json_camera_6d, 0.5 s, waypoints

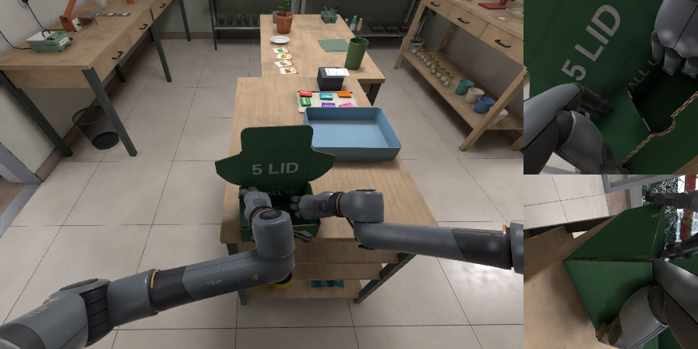R 140 102 755, -1 1 100, -99 11 -1, 23, tips 17 27 123, 25 66 125, 6 67 125, -14 67 121. L -23 117 673, -28 50 82, 6 86 -51, 96, tips 17 13 122, 29 -103 124, 6 -109 124, -18 -107 121. Base. Head 0 49. Camera 1438, 0 -66 -75
{"right": {"position": [0.140, 0.102, 0.755], "rotation": [0.114, 0.993, -0.007, -0.993, 0.114, -0.013], "gripper": 0.023, "thumb": [0.017, 0.027, 0.123], "index": [0.025, 0.066, 0.125], "middle": [0.006, 0.067, 0.125], "ring": [-0.014, 0.067, 0.121]}, "left": {"position": [-0.023, 0.117, 0.673], "rotation": [0.958, 0.095, 0.272, 0.059, 0.859, -0.509], "gripper": 0.096, "thumb": [0.017, 0.013, 0.122], "index": [0.029, -0.103, 0.124], "middle": [0.006, -0.109, 0.124], "ring": [-0.018, -0.107, 0.121]}, "base": [0.000, 0.000, 0.000], "head": [0.000, 0.850]}

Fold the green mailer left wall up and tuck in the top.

{"right": {"position": [0.142, 0.107, 0.762], "rotation": [0.114, 0.993, 0.018, -0.993, 0.115, -0.018], "gripper": 0.020, "thumb": [0.017, 0.030, 0.123], "index": [0.025, 0.067, 0.125], "middle": [0.006, 0.067, 0.125], "ring": [-0.014, 0.067, 0.121]}, "left": {"position": [-0.005, 0.141, 0.682], "rotation": [0.978, 0.206, -0.041, -0.195, 0.819, -0.539], "gripper": 0.096, "thumb": [0.017, 0.013, 0.122], "index": [0.029, -0.107, 0.123], "middle": [0.006, -0.101, 0.126], "ring": [-0.018, -0.107, 0.121]}, "base": [0.000, 0.000, 0.000], "head": [0.001, 0.850]}
